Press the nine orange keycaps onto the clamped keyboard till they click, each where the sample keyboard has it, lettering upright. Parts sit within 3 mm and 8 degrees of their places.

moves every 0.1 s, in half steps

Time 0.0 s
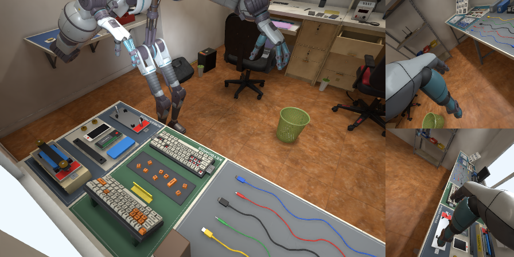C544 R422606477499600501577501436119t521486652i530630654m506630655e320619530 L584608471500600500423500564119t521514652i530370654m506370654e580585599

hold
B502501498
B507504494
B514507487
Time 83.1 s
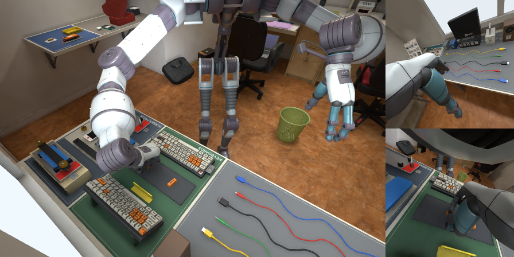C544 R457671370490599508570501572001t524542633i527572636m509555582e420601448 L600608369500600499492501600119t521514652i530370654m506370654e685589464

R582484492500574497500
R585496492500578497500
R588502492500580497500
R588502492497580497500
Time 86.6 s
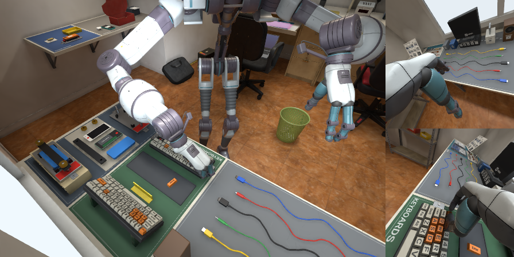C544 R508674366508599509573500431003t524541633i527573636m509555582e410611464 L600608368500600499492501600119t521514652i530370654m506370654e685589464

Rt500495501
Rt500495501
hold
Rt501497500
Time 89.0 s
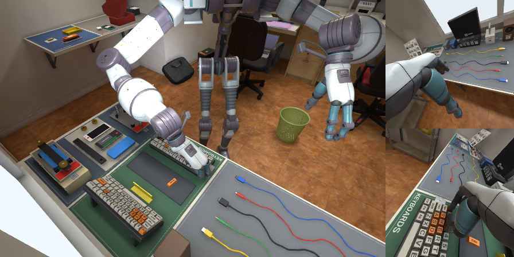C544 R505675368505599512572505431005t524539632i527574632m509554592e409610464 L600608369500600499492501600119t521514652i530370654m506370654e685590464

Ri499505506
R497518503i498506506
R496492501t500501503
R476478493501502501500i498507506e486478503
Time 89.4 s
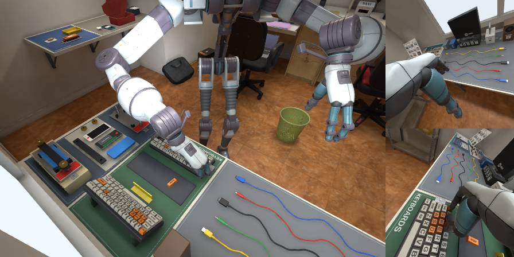C544 R504673369504599513572506431007t524539634i526578637m509554592e409610464 L600608369500600500492500600119t521514652i530370654m506370654e685590464

R439474476499508499500t500501500e476472510
R414480467497512497500t500500499i500499499e472474520
R407494466497512497500i501497497
R417506467497512497500i501497497
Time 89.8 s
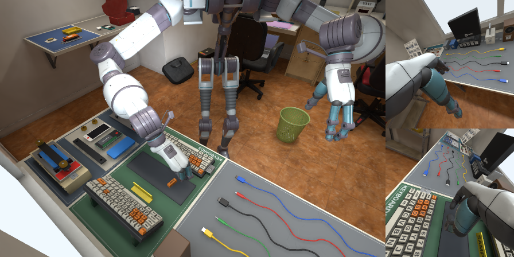C544 R486670361507599511566503425007t524540634i526579637m509554592e403605468 L600607369500600499492501600119t521514652i530370654m506370654e685589464

R435526474497510497500
R459536484496506499500i500499499
R480530491496504499500
R493522499496502499500
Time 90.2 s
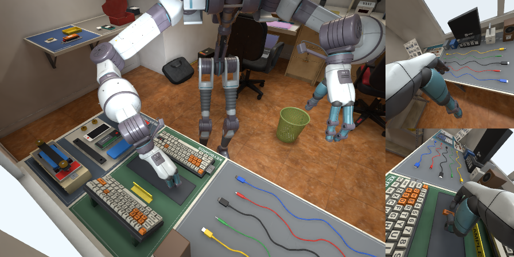C544 R478677358509599508563501422006t524539634i526578635m509554592e402606471 L600608368500600499492501600119t521514652i530370654m506370654e685589464

hold
hold
hold
hold
R506508494
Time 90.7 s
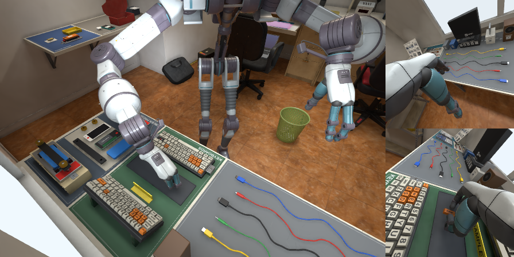C544 R478677358509599507563500422006t524539634i526578635m509554592e402606471 L600608369500600499492501600119t521514652i530370654m506370654e685589464

R510514487500498500500
R509514489
R504510493
hold
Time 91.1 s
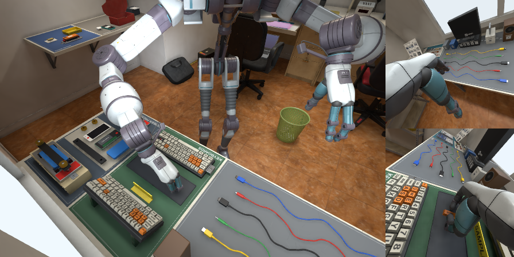C544 R480680356509599507564500423006t524539634i526578635m509554592e404608469 L600608368500600499492501600119t521514652i530370654m506370654e685589464

hold
Rt500501500i500498500
Rt500504500i501495500
Rt500505500
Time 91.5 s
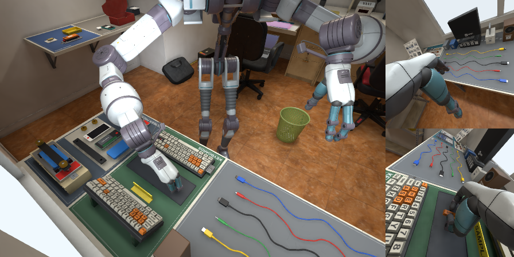C544 R480680356509599507564500423005t524540634i526576635m509554592e404608469 L600608369500600499492501600119t521514652i530370654m506370654e685589464

Ri501495500
Rt500503500i500495500
Rt500500499i500499499
Rt500502498i500497498m500500497
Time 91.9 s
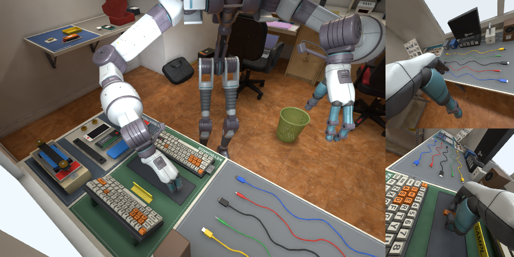C544 R480680356509599507564500423000t524543634i527572636m509554592e404608469 L600608369500600499492501600119t521514652i530370654m506370654e685589464

Rm500499496
Rt501504498i501496499m500500496
Rm500500496
Rm500500496
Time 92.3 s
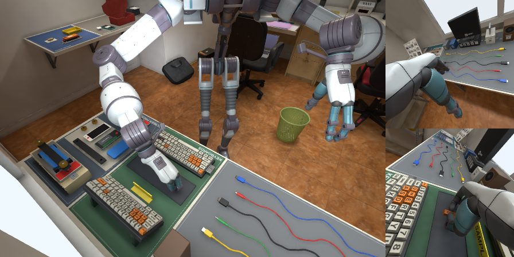C544 R480680356509599507564500423000t524542634i527572636m509554587e404608469 L600608368500600499492501600119t521514652i530370654m506370654e685589464

Rm500500496
hold
R500498500m500501497
R499478501500502500500
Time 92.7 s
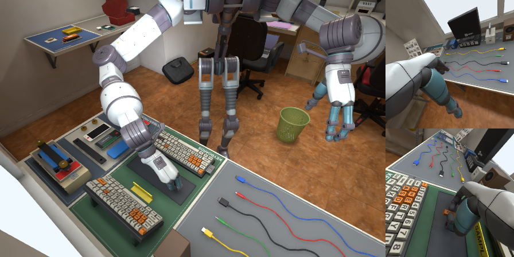C544 R480680356509599507564500423000t524542634i527572636m509554583e404608469 L600608368500600499492501600119t521514652i530370654m506370654e685589464

R496458510500508500500
R487454538501528499500e463486545
R479464569501548499500e453502580
R471478582500558500500e452502590
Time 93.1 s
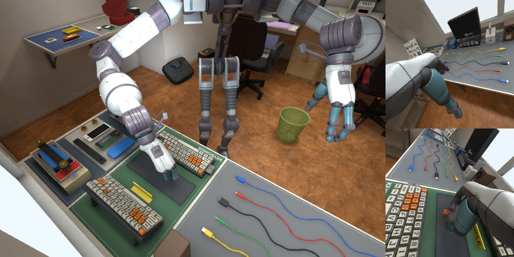C544 R477671364511599506547500412000t524543634i527572636m509555582e397606479 L600608368500600500492500600119t521514652i530370654m506370654e685590464

R471488582500560500500
R474500582500560500500
R474504585500564500500
R473504589500568500500
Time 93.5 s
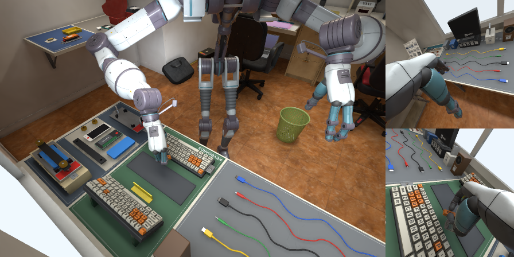C544 R471670382512599500502500400000t524543633i527572636m509555582e388603496 L600608368500600499492501600119t521514652i530370654m506370654e685589464

R469502596500572500500
R466502605501578501500
R469504599501574501500
R473504586501564501500
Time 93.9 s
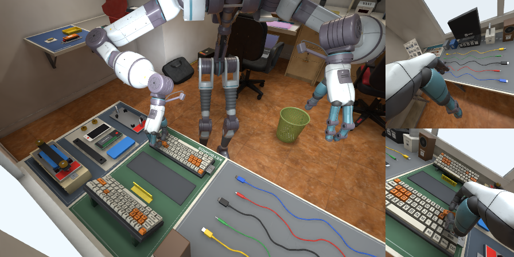C544 R464669403512599492449499414000t524543633i527572636m509555582e385602506 L600608369500600499492501600119t521514652i530370654m506370654e685589464

R480510562503546503500e503514511
R487518535504528501500
R493518516504514501500
hold
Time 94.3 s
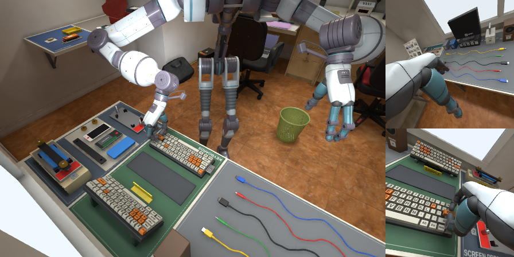C544 R461671412509599490430500429000t524543633i527572636m509555582e385604509 L600608368500600499492500600119t521514652i530370654m506370654e685589464

R501504501
hold
hold
hold
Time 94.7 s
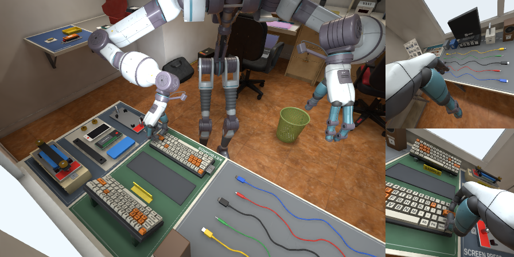C544 R461672412509599491430500429000t524543633i527572636m509555582e385605508 L600608369500600499492501600119t521514652i530370654m506370654e685589464

R501504501
R503508500
R503510500
R501510501
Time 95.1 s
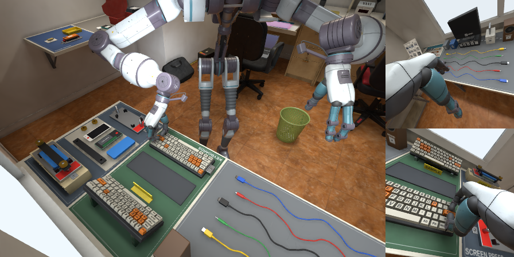C544 R461673412509599491430500429000t524543633i527572636m509555582e386606508 L600608368500600499492501600119t521514652i530370654m506370654e685589464

R499508501
Rt500503499i500497498m500500499
R500502500t500501500i500499500m500500499
Rt500499500i500501500m500500501
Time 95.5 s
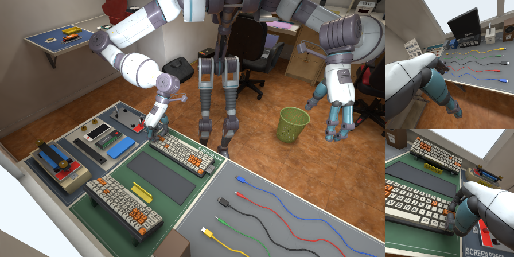C544 R461674412509599491430500429001t524542634i527572636m509555581e386607509 L600608369500600499492501600119t521514652i530370654m506370654e685589464

Rm500500501
Rt500498500i500502500
hold
Rt500496500i499504500
Rt500495500i499505500
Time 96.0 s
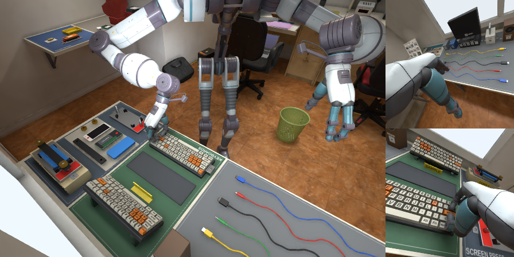C544 R461674412509599491430500429003t524541633i527574636m509555582e386607509 L600608369500600499492501600119t521514652i530370654m506370654e685589464

Rt500495500
Rt500496501i500503501
hold
Rt500500501i500501500m499500511
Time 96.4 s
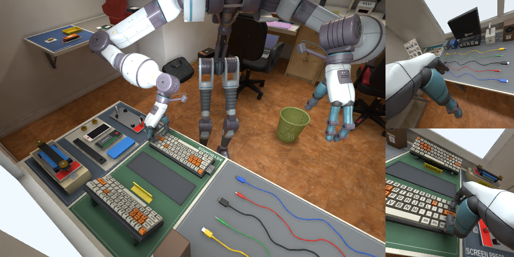C544 R461674412509599491430500429010t524537633i527578636m509555582e386607509 L600608369500600499492501600119t521514652i530370654m506370654e685589464

Rt500501500i500498499
Rt500504499i500496498m500500505
Rm500500496
Rm500500497
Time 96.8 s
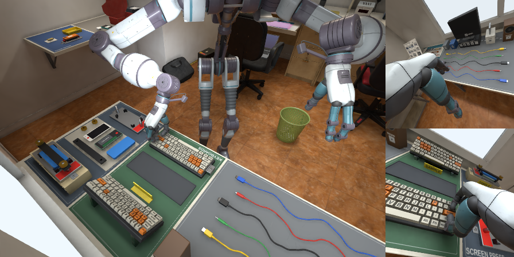C544 R461674412509599491430500429005t524539632i527575634m508554589e386607509 L600608368500600499492501600119t521514652i530370654m506370654e685589464

R503494503501498499500t501500500i500501500
R506490509504498496500t500498501i499504501m500500503
R511492517507500493500t500496501i499505501m500499504
R517498523507500493500m500500503
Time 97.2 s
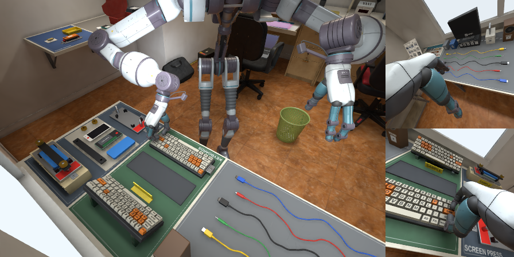C544 R462673414511599494430503429006t525539633i526577634m508554590e385605509 L600608368500600499492501600119t521514652i530370654m506370654e685589464

R514502517m500500502
R508506509m500501501
R503508503
R500512500
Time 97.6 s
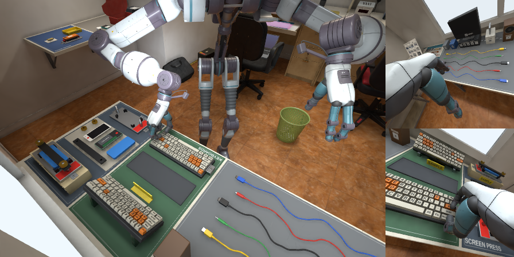C544 R465674417513599496430506429010t524536633i526580635m508554593e386606509 L600608369500600499492501600119t521514652i530370654m506370654e685589464

R499526499i500501501
R497536497
R499536499i499503504
R500536500
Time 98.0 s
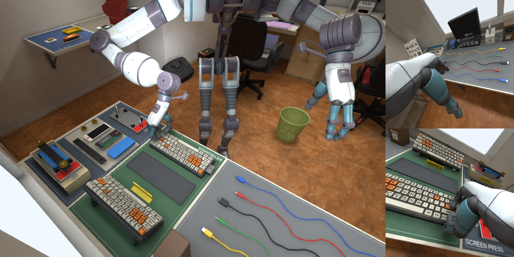C544 R464675416513599494430505429009t525537631i527578632m508555593e386607510 L601608369500600499492501600119t521514652i530370654m506370654e685589464

Ri499504505
R500534500t499500503i499504506
R500528500i499504505
R500494500504498499500t499499502i499503504
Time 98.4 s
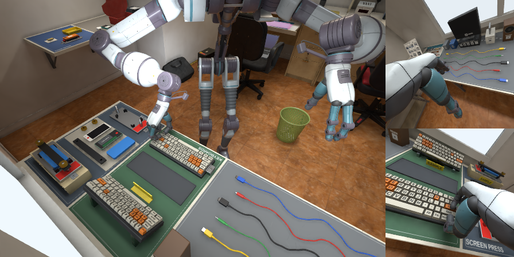C544 R464675416513599494430505429008t525537632i527578632m508555593e386607510 L601608369500600499492501600119t521514652i530370654m506370654e685590464

R497454500503496500500i499503503e487466490
R490410496499492501500t500496501i499505501e477436491
R486382497497486503500t500491502i499509501e469410497
R479378499497478503500t500489501i498512501e465382507
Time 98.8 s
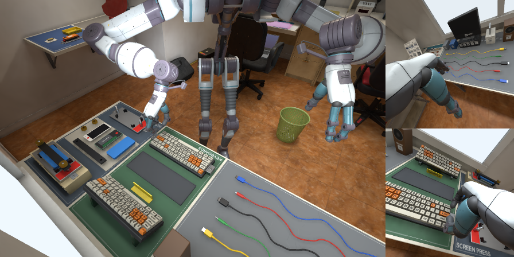C544 R462658416512599494435503424017t524533634i525584636m508555593e381594509 L600608368500600499492501600119t521514652i530370654m506370654e685589463

R470386496497472503500t500490501e460350520
R466406491499470501500
R468426490499468501500
R469440491497470500500e493332533
